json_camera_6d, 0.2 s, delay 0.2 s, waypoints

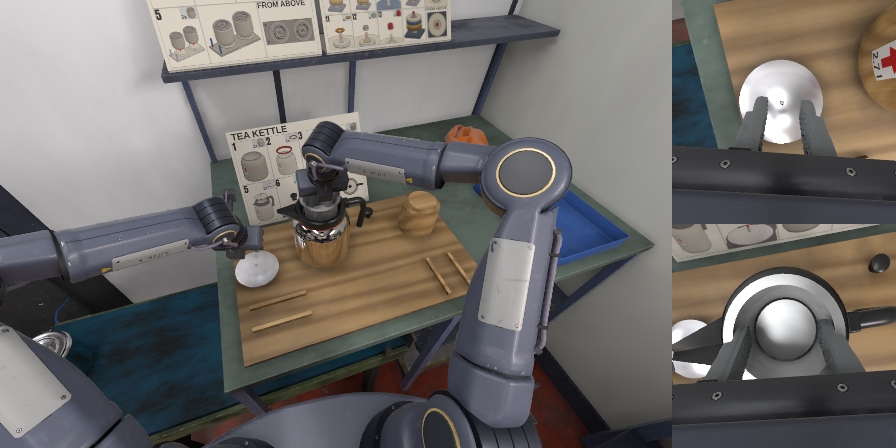R -40 -64 735, -9 34 94, 97 -17 16, 61. L -224 61 743, -1 30 95, 100 -1 2, 29. Base. Head -10 48. Camera 719, 0 -67 -74
{"right": {"position": [-0.040, -0.064, 0.735], "rotation": [-0.216, -0.924, 0.317, 0.972, -0.173, 0.159], "gripper": 0.061}, "left": {"position": [-0.224, 0.061, 0.743], "rotation": [-0.019, -0.955, 0.296, 1.000, -0.014, 0.017], "gripper": 0.029}, "base": [0.000, 0.000, 0.000], "head": [-0.181, 0.833]}

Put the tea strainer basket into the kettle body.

{"right": {"position": [-0.039, -0.047, 0.755], "rotation": [-0.208, -0.927, 0.313, 0.974, -0.167, 0.154], "gripper": 0.080}, "left": {"position": [-0.223, 0.061, 0.742], "rotation": [-0.009, -0.954, 0.299, 1.000, -0.005, 0.013], "gripper": 0.029}, "base": [0.000, 0.000, -0.001], "head": [-0.182, 0.832]}
